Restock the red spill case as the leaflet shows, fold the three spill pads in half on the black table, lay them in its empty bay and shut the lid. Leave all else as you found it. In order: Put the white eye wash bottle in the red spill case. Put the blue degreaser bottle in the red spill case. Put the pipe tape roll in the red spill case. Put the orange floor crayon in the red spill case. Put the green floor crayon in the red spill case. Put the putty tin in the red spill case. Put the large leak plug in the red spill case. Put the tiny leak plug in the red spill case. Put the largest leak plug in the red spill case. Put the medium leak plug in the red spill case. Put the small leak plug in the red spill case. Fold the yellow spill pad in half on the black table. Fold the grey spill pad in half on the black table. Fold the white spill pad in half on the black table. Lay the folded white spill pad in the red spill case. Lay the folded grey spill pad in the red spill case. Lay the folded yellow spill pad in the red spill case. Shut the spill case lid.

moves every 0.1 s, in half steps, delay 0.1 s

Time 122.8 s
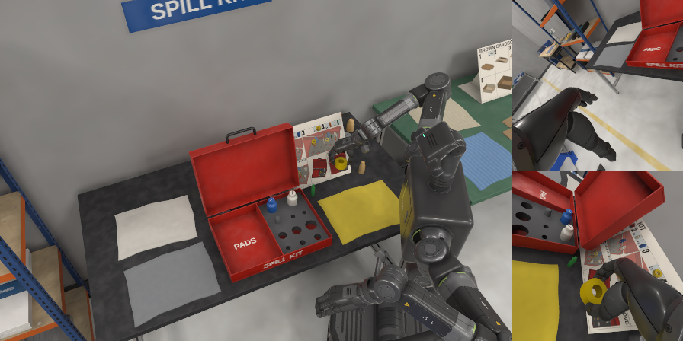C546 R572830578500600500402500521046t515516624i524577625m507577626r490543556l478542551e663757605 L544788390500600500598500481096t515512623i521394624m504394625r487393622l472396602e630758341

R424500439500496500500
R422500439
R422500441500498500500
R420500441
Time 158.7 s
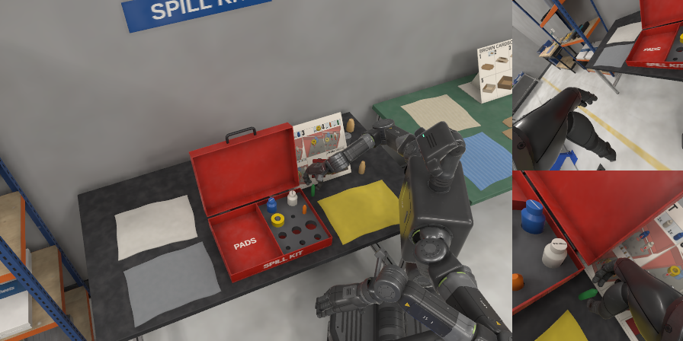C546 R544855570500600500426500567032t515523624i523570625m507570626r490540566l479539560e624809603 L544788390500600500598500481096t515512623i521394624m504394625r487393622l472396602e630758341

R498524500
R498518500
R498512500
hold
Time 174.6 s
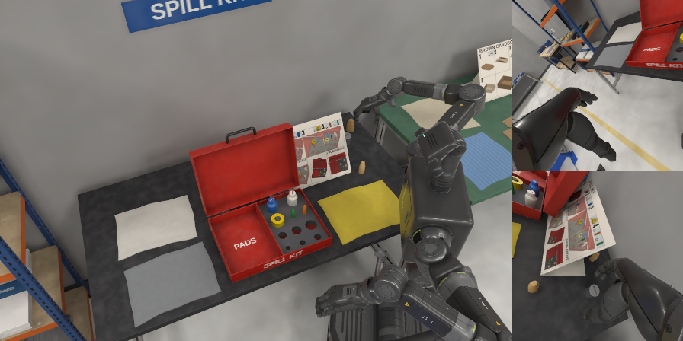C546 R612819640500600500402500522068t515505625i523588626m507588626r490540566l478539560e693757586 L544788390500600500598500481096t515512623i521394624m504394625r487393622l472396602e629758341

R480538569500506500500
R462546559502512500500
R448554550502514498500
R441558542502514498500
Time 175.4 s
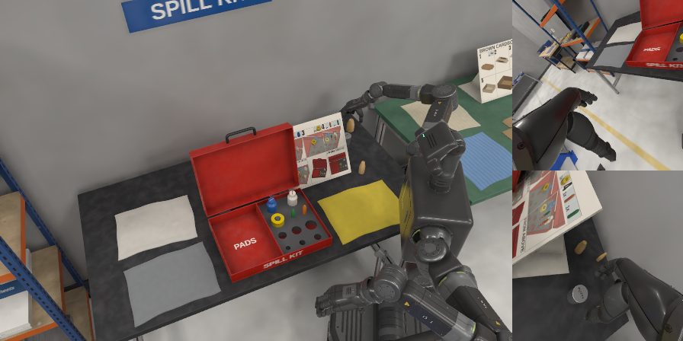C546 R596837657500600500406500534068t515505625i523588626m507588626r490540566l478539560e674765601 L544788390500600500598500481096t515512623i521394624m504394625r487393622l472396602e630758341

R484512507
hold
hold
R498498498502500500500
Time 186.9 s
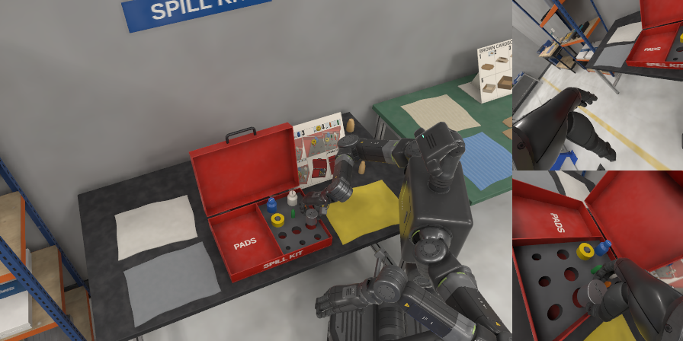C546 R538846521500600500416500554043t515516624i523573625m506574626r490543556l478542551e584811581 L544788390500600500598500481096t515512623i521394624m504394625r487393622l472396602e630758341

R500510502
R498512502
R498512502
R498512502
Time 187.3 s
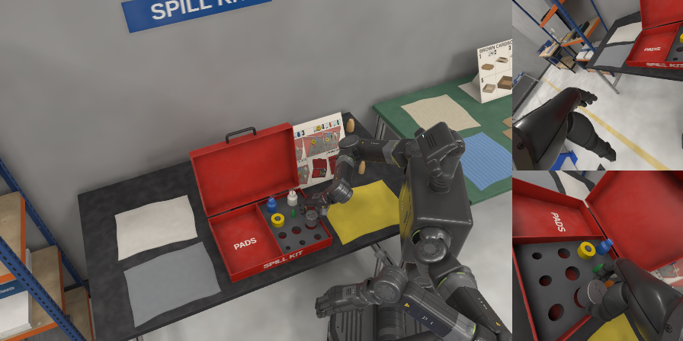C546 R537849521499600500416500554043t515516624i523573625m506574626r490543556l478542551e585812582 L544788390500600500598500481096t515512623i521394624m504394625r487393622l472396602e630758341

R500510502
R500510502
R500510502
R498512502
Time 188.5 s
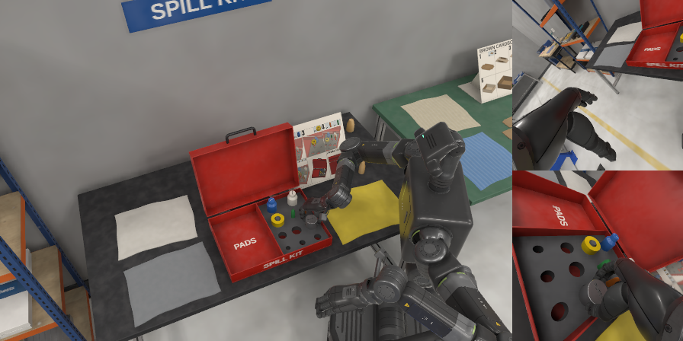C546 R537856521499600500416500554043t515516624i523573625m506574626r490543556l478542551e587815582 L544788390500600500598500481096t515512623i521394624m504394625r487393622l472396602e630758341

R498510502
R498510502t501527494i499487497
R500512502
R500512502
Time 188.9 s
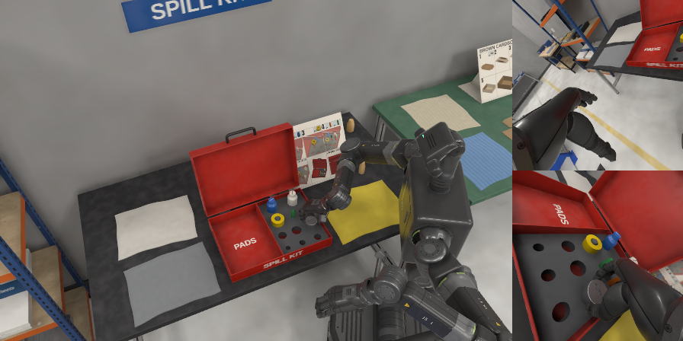C546 R537858521499600500416500554043t514516624i523573625m506574626r490543556l478542551e588816581 L544788390500600500598500481096t515512623i521394624m504394625r487393622l472396602e630758341

hold
R500498502
hold
hold
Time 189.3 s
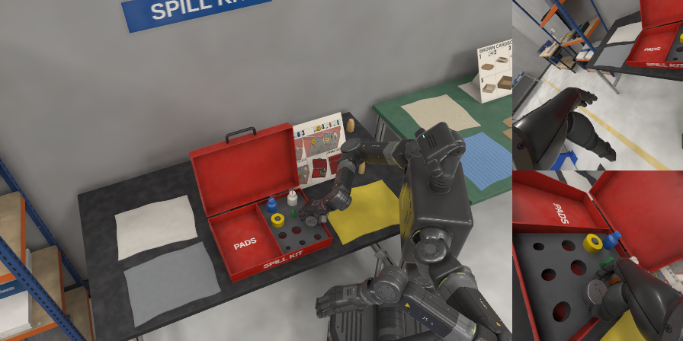C546 R537858521499600500416500554043t514516624i523573625m506574626r490543556l478542551e588816581 L544788390500600500598500481096t515512623i521394624m504394625r487393622l472396602e630758341

R498500502
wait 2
Rt501519497i499491498m500491498
Rt500505500i500497500m500497500
Rt500499500i500501500m500501500
Rt500499500i500502500
Rt500499500i500502500m500502500
Rt500499500i500503500m500503500
Rt500495500i500507500m500507500r500499502l500499501
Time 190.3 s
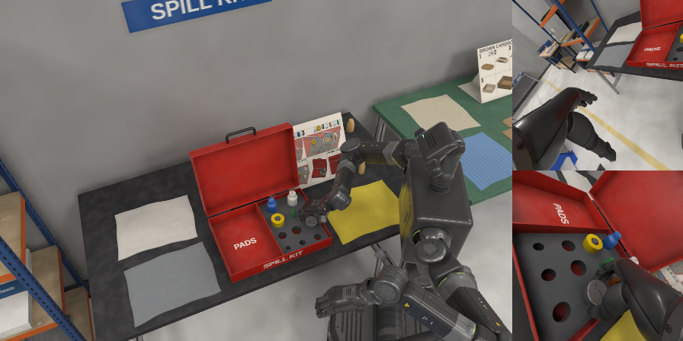C546 R537858521499600500416500554048t514513625i523576626m506577626r490543556l478542551e588816581 L544788390500600500598500481096t515512623i521394624m504394625r487393622l472396602e630758341

Rt501495500i500508500m500507500r500497503l500498504
Rt501497500r500498506l501497504
Rt501500500r500500505l501499505
R500500502r500500503
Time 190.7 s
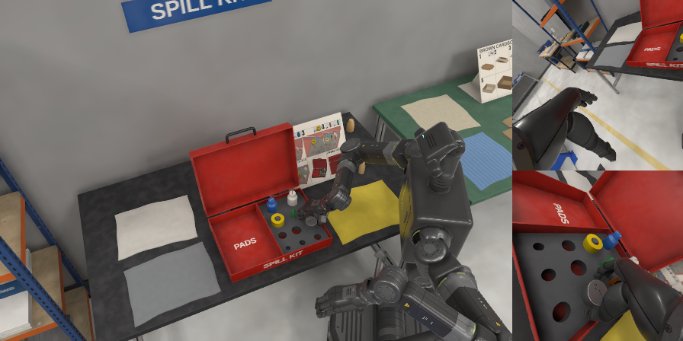C546 R537858521499600500416500554059t515509625i524583626m506583626r490541562l479539556e588816581 L544788390500600500598500481096t515512623i521394624m504394625r487393622l472396602e630758341

Rr500500502l500500502
Rr500500502l500500502
Rr500500502
R500498502r500500502l500500502
R500492502
R498484502r500499501
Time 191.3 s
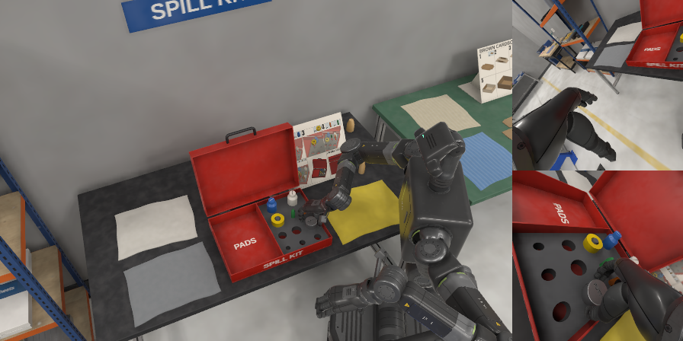C546 R538858521499600500416500554059t515510625i524584626m506584626r490541565l478539559e588816581 L544788390500600500598500481096t515512623i521394624m504394625r487393622l472396602e630758341

R498474502r500499501l501500501
R498468502
R500464502
R500464502
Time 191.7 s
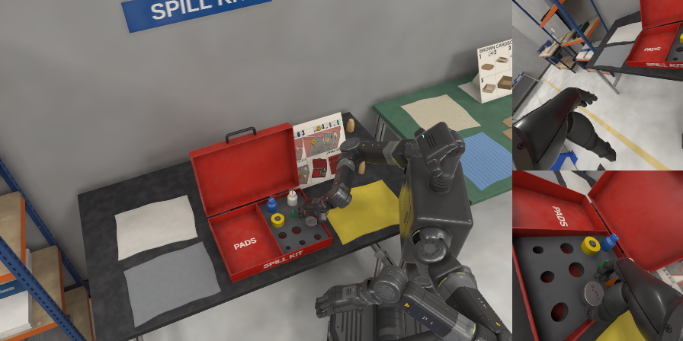C546 R537853521499600499416500554059t515510625i524584626m506584626r490540566l479539560e586815581 L544788390500600500598500481096t515512623i521394624m504394625r487393622l472396602e630758341

R500462502
R500466502
R500472502
R498478502
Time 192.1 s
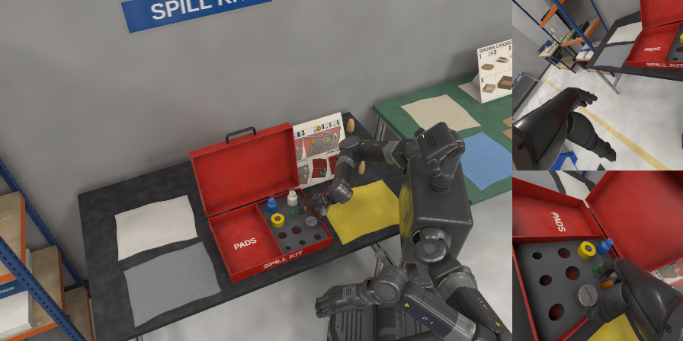C546 R538847521499600499416500554059t515510625i524584626m506584626r490540566l479539560e585813581 L544788390500600500598500481096t515512623i521394624m504394625r487393622l472396602e630758341

hold
hold
hold
R498488506t500503500i500497500m500497500e494482506
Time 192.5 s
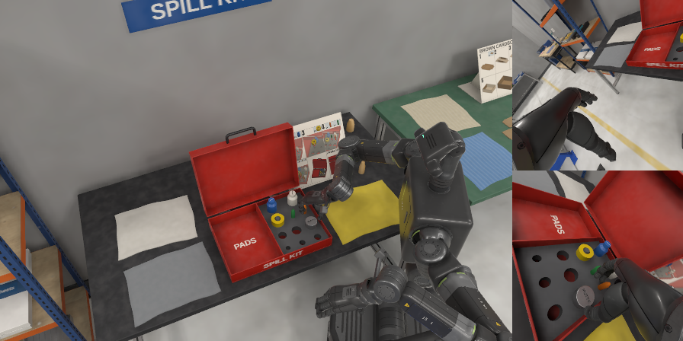C546 R537845521499600500416500554059t515510625i524583626m506584626r490540566l479539560e584812581 L544788390500600500598500481096t515512623i521394624m504394625r487393622l472396602e630758341

R496474508t500504500i500498500m500497499e490472510
R497460514t501512499i500494500m500493499r500501498l500500498e490466512
R497454520500498500500t500501500i500499500m500498500r500501500l500499500
R501448536500490500500m500501500r500500501
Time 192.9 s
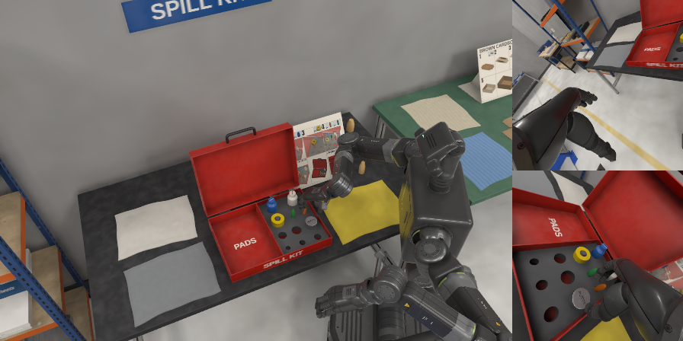C546 R537837523499600500415499553047t516517624i524579626m506578625r490541565l479539559e583807583 L544788390500600500598500481096t515512623i521394624m504394625r487393622l472396602e630758341

R506448550500480500500i500501500m500502500l500500501
R510456564500472500500
R514464568500468500500
R521470573500470498500
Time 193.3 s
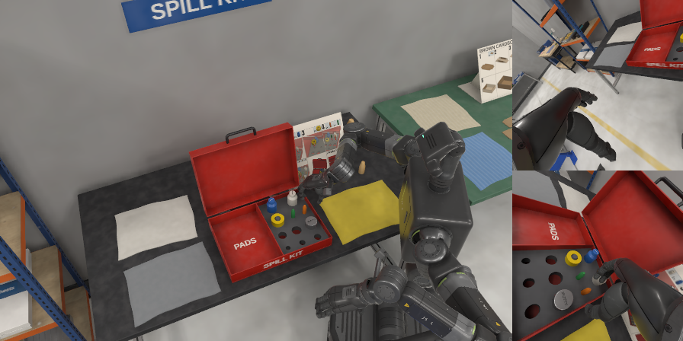C546 R539829535499600500407499537052t515513625i524580626m506580625r490540566l479539560e593799595 L544788390500600500598500481096t515512623i521394624m504394625r487393622l472396602e630758341

R525472575500474498500
R533476579500482500500
R539480581500488500500
R545484582500492500500
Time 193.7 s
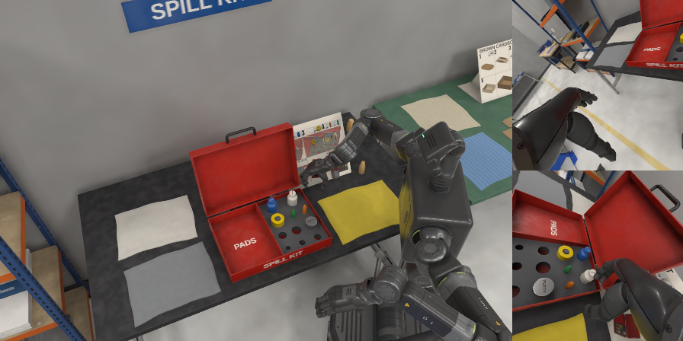C546 R545825550500600500403500526052t515513625i524580626m506580625r490540566l479539560e612792606 L544788390500600500598500481096t515512623i521394624m504394625r487393622l472396602e630758341

R547484582500492500500
R547484582500492500500
R547484582500492500500
R547484582500494500500
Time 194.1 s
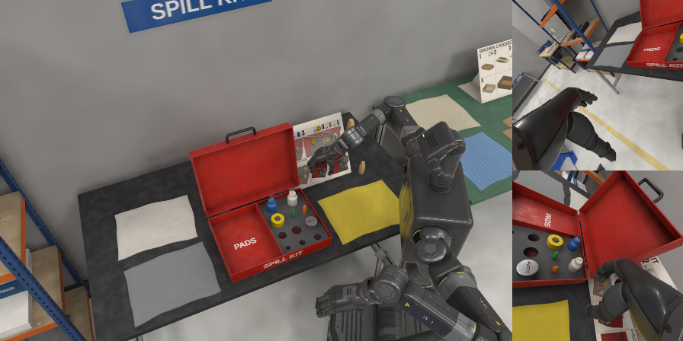C546 R553822564499600500402499521052t515513625i524580626m506580625r490540566l479539560e636780611 L544788390500600500598500481096t515512623i521394624m504394625r487393622l472396602e630758341

R549486580500494500500
R555486574
R561488570e613438466
R564488566500502498500e605440458
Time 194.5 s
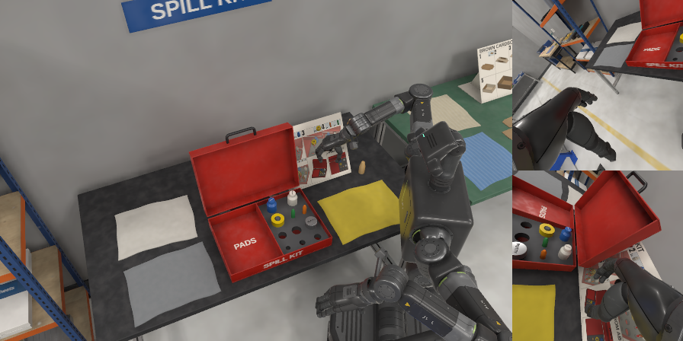C546 R565819580499600500402499518052t515513625i524580626m506580625r490540566l479539560e659766608 L544788390500600500598500481096t515512623i521394624m504394625r487393622l472396602e630758341

R566488566e600446450
R568490566e592446445
R568488566498502500500e588456441
R568488566
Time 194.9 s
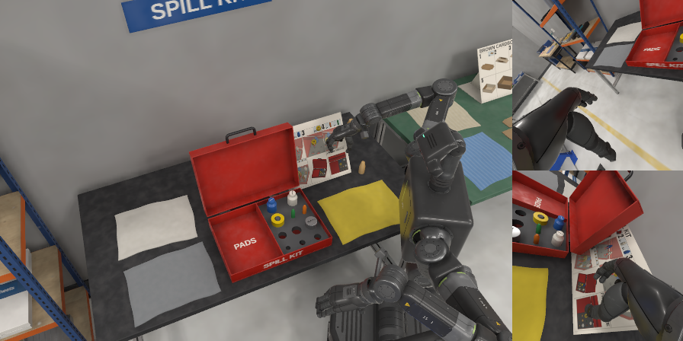C546 R577817591500600500402500520052t515513625i524580626m506580625r490540566l479539560e677757598 L544788390500600500598500481096t515512623i521394624m504394625r487393622l472396602e630758341

R566488566500502500500
R566488564
R568488564500502500500
R568488564
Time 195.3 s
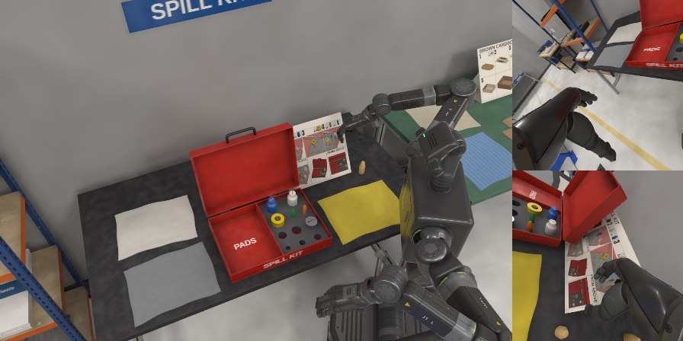C546 R592815605499600500402499521052t515513625i524580626m506580625r490540566l479539560e689753588 L544788390500600500598500481096t515512623i521394624m504394625r487393622l472396602e630758341

R566490566500502498500
R559492570500502498500e533524473
R551496574496504500500
R535502583492506502500
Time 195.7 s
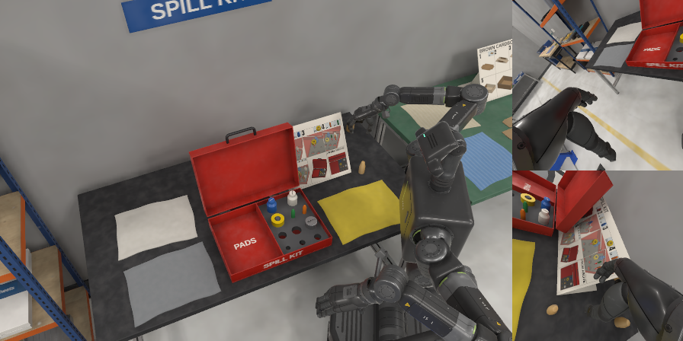C546 R603814618499600498403499523052t515513625i524580626m506580625r490540566l479539560e696756583 L544788390500600500598500481096t515512623i521394624m504394625r487393622l472396602e629758341

R521506589488508502500
R509510596488508502500
R505512598486510502500
R505512596486510502500
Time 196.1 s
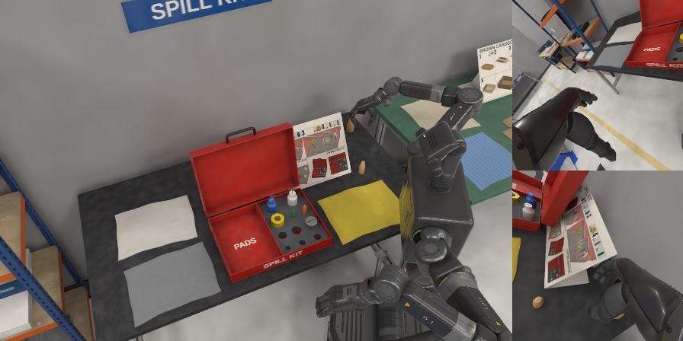C546 R605816636496599489404499529052t515513625i524580626m506580625r490540566l479539560e691762589 L544788390500600500598500481096t515512623i521394624m504394625r487393622l472396602e629758341

R505510594486510504500
R501512592488510504500
R493514586488510504500
R471518575486508504500
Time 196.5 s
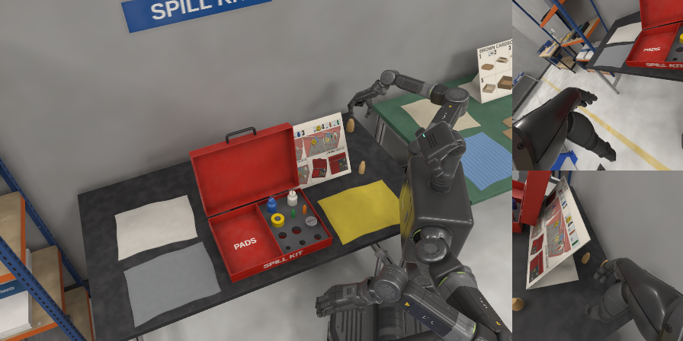C546 R605818651493598481406499534052t515513625i524580626m506580625r490540566l479539560e682767597 L544788390500600500598500481096t515512623i521394624m504394625r487393622l472396602e630758341

R450522566486508504500
R432526556484508507500
R426528551484508507500
R422528549484506507500
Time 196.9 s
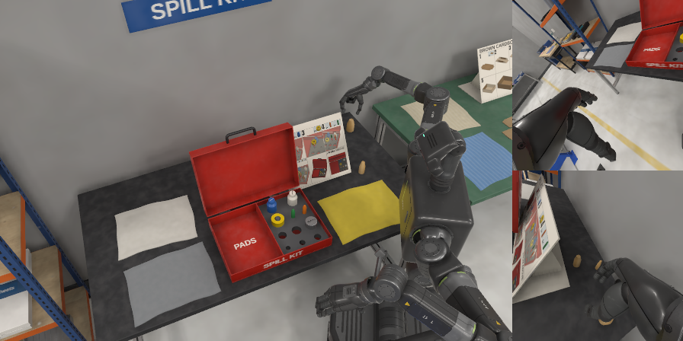C546 R594823663487595471408500538052t515513625i524580626m506580625r490540566l479539560e665772606 L544788390500600500598500481096t515512623i521394624m504394625r487393622l472396602e630758341

R424528549486506506500
R431524542486506506500
R443520536488506504500
R457514528492506504500
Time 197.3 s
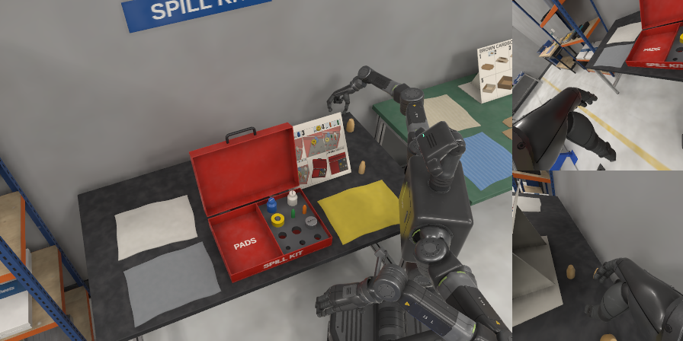C546 R580828670482591462409500542052t515513625i524580626m506580625r490540566l479539560e643776611 L544788390500600500598500481096t515512623i521394624m504394625r487393622l472396602e630758341

R469510519496504502500
R482506511
hold
R498498500500500500500
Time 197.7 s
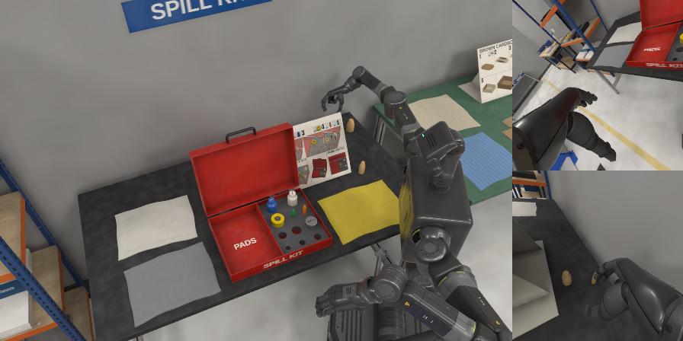C546 R576829673481590461410500543052t515513625i524580626m506580625r490540566l479539560e632779611 L544788390500600500598500481096t515512623i521394624m504394625r487393622l472396602e630758341

R498498498
hold
hold
hold
hold
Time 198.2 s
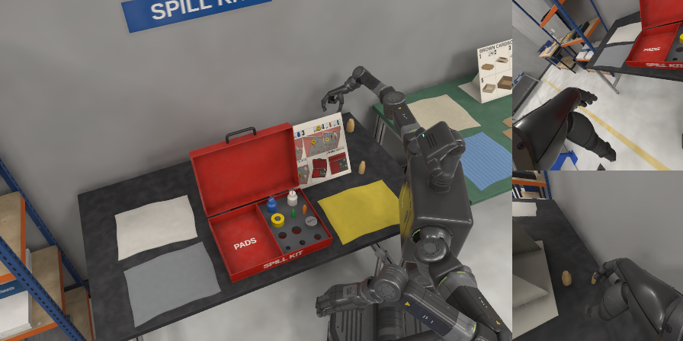C546 R576829673481590460410500543052t515513625i524580626m506580625r490540566l479539560e631779611 L544788390500600500598500481096t515512623i521394624m504394625r487393622l472396602e630758341

R496496496
R496496494
hold
hold
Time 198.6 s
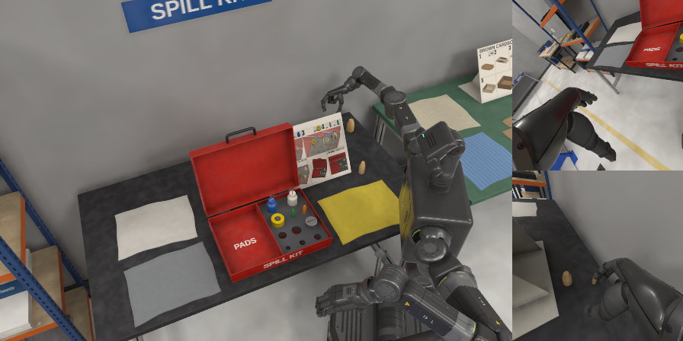C546 R576829672481590460410500543052t515513625i524580626m506580625r490540566l479539560e633779612 L544788390500600500598500481096t515512623i521394624m504394625r487393622l472396602e630758341

hold
R492502496
R486504495
R478508491
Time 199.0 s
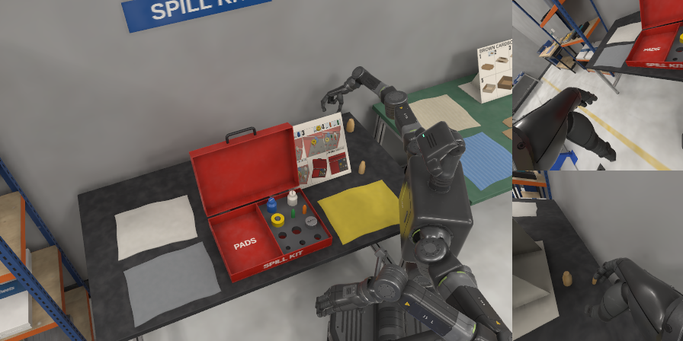C546 R575830672481590460410500543052t515513625i524580626m506580625r490540566l479539560e633779612 L544788390500600500598500481096t515512623i521394624m504394625r487393622l472396602e630758341

R472510487
R463516483
R459518481
R455520480
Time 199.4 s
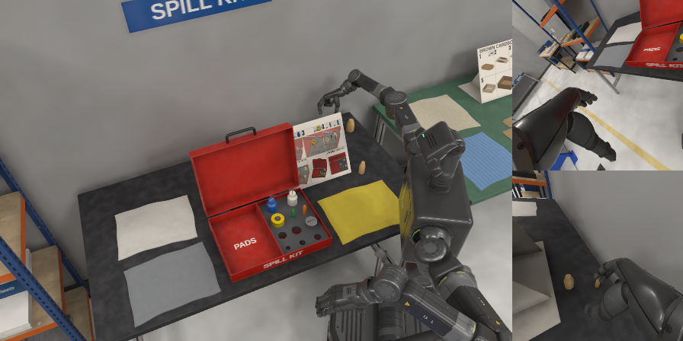C546 R568833669481590460410500543052t515513625i524580626m506580625r490540566l479539560e633780612 L544788390500600500598500481096t515512623i521394624m504394625r487393622l472396602e630758341

R453520478
R453520478
R453518480
R455520480
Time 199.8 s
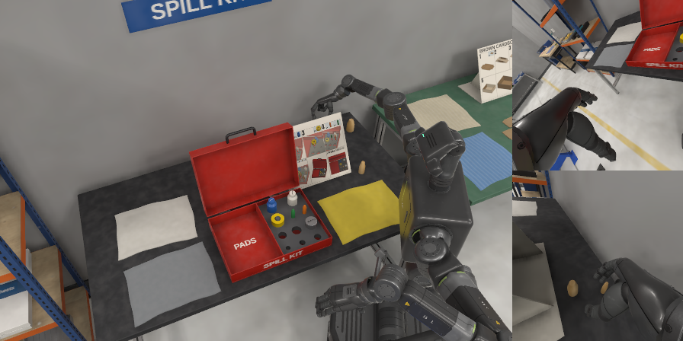C546 R561837665481590460410500543052t515513625i524580626m506580625r490540566l479539560e631781611 L544788390500600500598500481096t515512623i521394624m504394625r487393622l472396602e630758341

R455522480
R459526479500502498500
R463528479
R473534477
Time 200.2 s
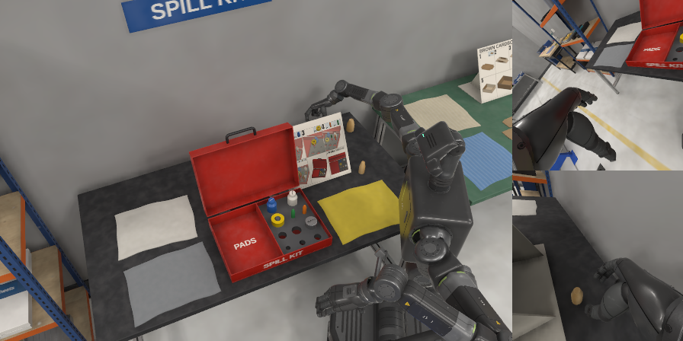C546 R553843661481590460410501544052t515513625i524580626m506580625r490540566l479539560e628782611 L544788390500600500598500481096t515512623i521394624m504394625r487393622l472396602e630758341

R479538477
R483542479
R485544479
R487546478
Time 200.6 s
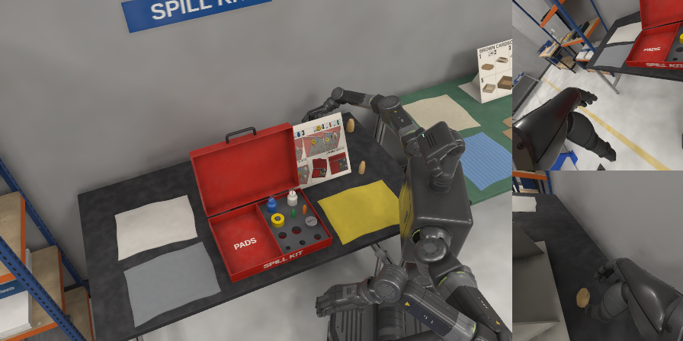C546 R550850657481590460410500544052t515513625i524580626m506580625r490540566l479539560e628785611 L544788390500600500598500481096t515512623i521394624m504394625r487393622l472396602e630758341

R487544478e500524496
R489538482e500526496
R491534484e502524496
R492524488e498518498
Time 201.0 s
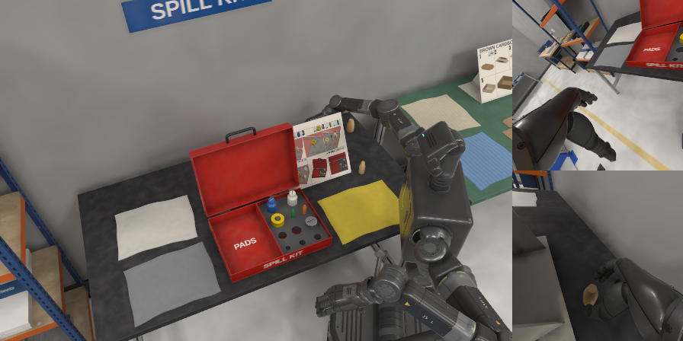C546 R549858654481590460410500544052t515513625i524580626m506580625r490540566l479539560e628789610 L544788390500600500598500481096t515512623i521394624m504394625r487393622l472396602e630758341

R494518490
R496508494
hold
hold
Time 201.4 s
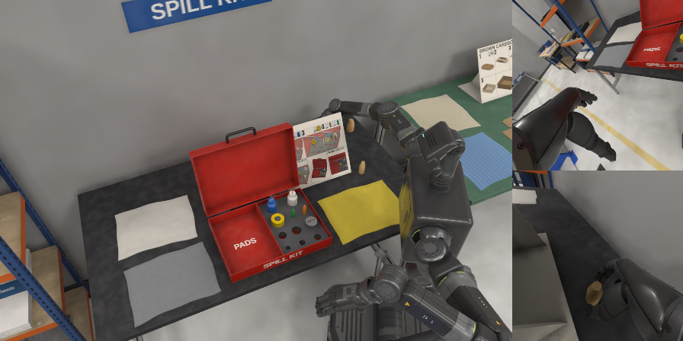C546 R548860653481590460410500544052t515513625i524580626m506580625r490540566l479539560e628791610 L544788390500600500598500481096t515512623i521394624m504394625r487393622l472396602e630758341

hold
Rt500504500i500497500m500497500
Rt500509500i500491500m500492500
Rt500513500i500488500m500488500
Rt500512500i500487500m500488500
Rt500510500i500494500m500493500
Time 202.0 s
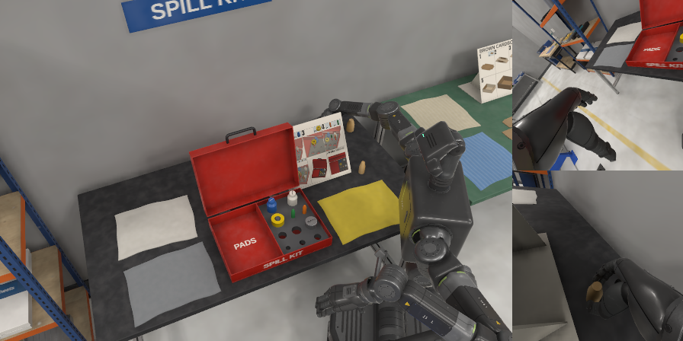C546 R548860653481590460410500544029t515524625i524568626m506569626r490540566l479539560e628791610 L544788390500600500598500481096t515512623i521394624m504394625r487393622l472396602e630758341

Rt500500499i500497500m500499500
Rt500506498i500498499m500498499r500500499l500500499
Rt501511497i499495498m500495498r500500497l500500497
Rt501515496i499494498m500493497l501500497
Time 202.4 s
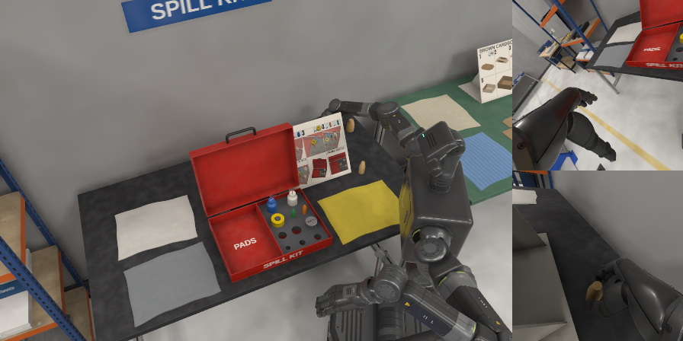C546 R548860653481590460410500544028t515524624i524567625m506569626r490540565l479539559e628791610 L544788390500600500598500481096t515512623i521394624m504394625r487393622l472396602e630758341

Ri499494498r500500497
Rt501514497i499493499m500492498r500500497l501501497
Rr500500497
Rr500500497
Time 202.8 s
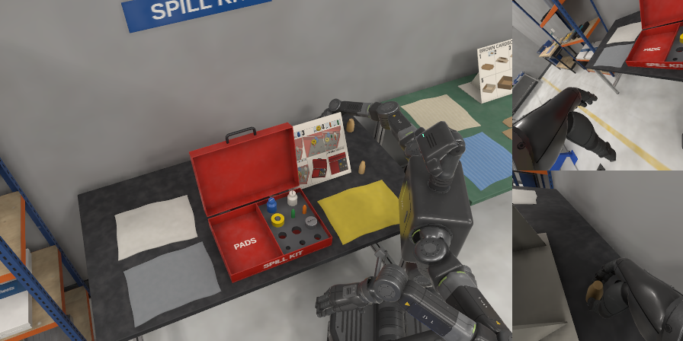C546 R548860653481590460410500544027t515525624i524567626m507568626r490540561l479540555e628791610 L544788390500600500598500481096t515512623i521394624m504394625r487393622l472396602e630758341

Ri499493498r500500497l500500498
hold
Rr500501497l500500498
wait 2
Rm499493497r499501499l500501499
Re504512498
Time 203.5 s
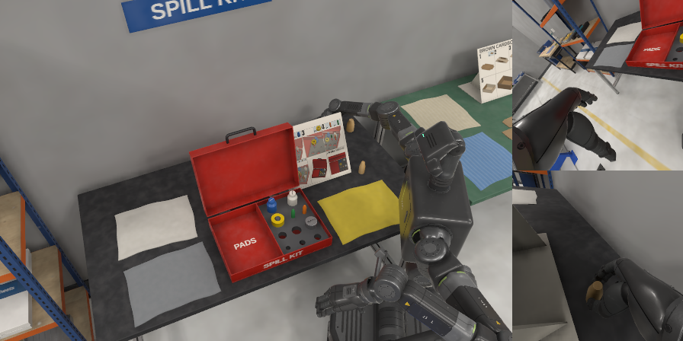C546 R548860653481590460410500544027t515525624i524566625m507568626r490541557l479540552e628791610 L544788390500600500598500481096t515512623i521394624m504394625r487393622l472396602e630758341

hold
Rr500501499l500501499e506522496
R498498500e504522496
Re506526494
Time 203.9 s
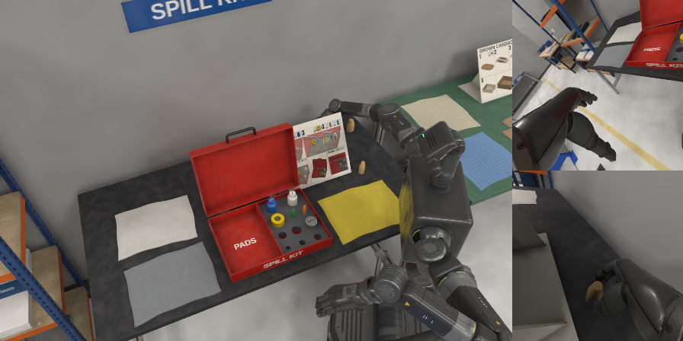C546 R548860653481590460410500544027t515525624i524566625m506568625r490542556l478542551e629794609 L544788390500600500598500481096t515512623i521394624m504394625r487393622l472396602e630758341

hold
Re504522494
Re502526492
Re502530490
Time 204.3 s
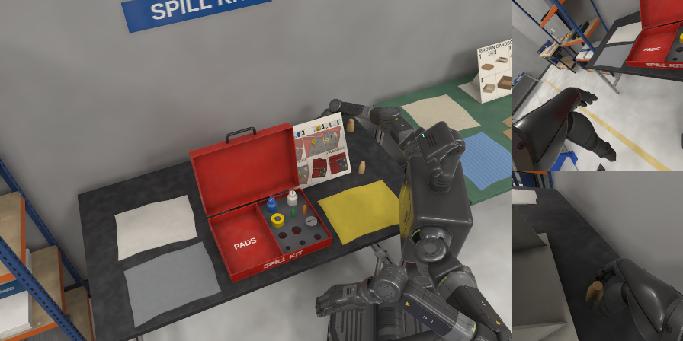C546 R548860653481590460410500544027t515525624i524566625m506568625r490542556l478542551e630799608 L544788390500600500598500481096t515512623i521394624m504394625r487393622l472396602e630758341

Re500526492
Re498526490
Re496528490
Re494528488
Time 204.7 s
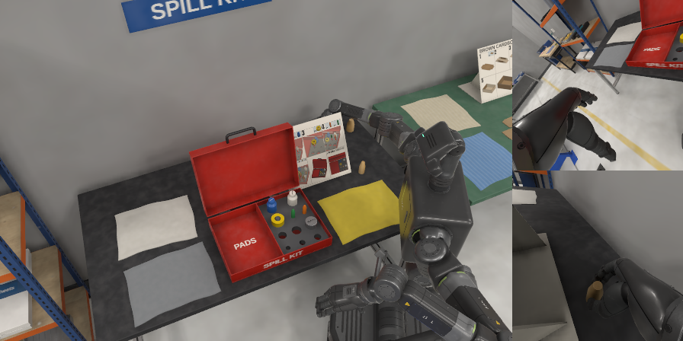C546 R548860653481590460410500544027t515525624i524566625m506568625r490542556l478542551e629804606 L544788390500600500598500481096t515512623i521394624m504394625r487393622l472396602e630758341

Re492528488
Re490528486
Re488528486
Re485528485
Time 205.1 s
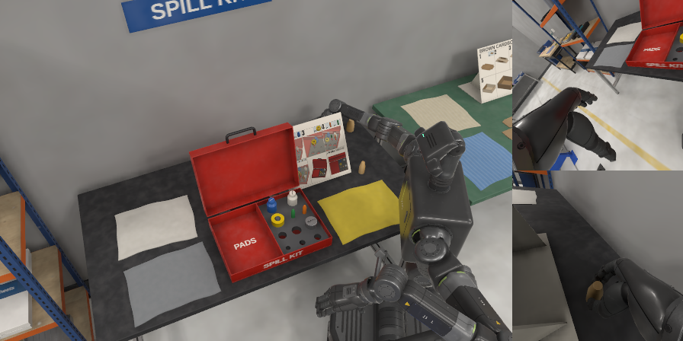C546 R548860653481590460410500544027t515525624i524566625m506568625r490542556l478542551e628809604 L544788390500600500598500481096t515512623i521394624m504394625r487393622l472396602e630758341

Re481528485
R498494500
R500482506e490506496
R504468514e496490504
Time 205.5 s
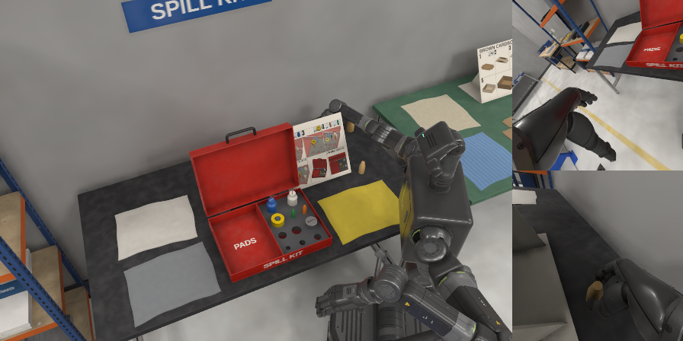C546 R548860653481590460410501544027t515525624i524566625m506568625r490542556l478542551e625812602 L544788390500600500598500481096t515512623i521394624m504394625r487393622l472396602e630758341

R507452520e496478510
R511438526e497464516
R517424531
R527420533
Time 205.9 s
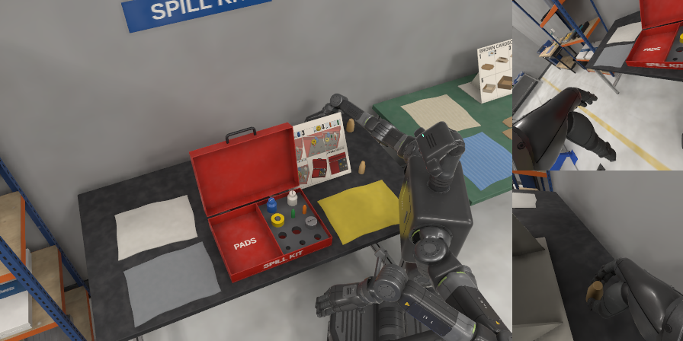C546 R550851657481590460410500544027t515525624i524566625m506568625r490542556l478542551e624807604 L544788390500600500598500481096t515512623i521394624m504394625r487393622l472396602e630758341

R541428533
R557440530
R571452527
R581458525
